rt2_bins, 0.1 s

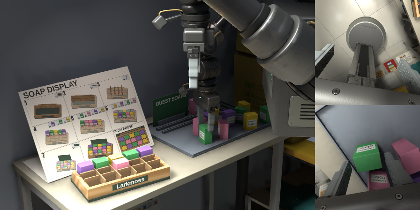R 296 -467 75, 0 0 -100, 51 -86 0, 58. L 313 51 428, 0 0 -100, 0 -100 0, 110. Base. Camera 259 1253 821, 11 -92 -36, -99 -11 -2

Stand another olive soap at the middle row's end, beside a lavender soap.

0 128 128 128 128 128 128 120 128 128 128 128 128 128 0 128 128 128
